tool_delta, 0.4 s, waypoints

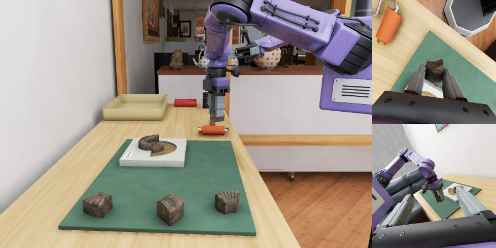R 223 47 1300, -51 7 -86, -84 18 51, 94. L 105 236 1049, 1 100 1, 39 0 -92, 39. Camera 371, 0 26 97, 100 0 0

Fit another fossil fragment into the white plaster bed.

R500500500 L448487496500500417490
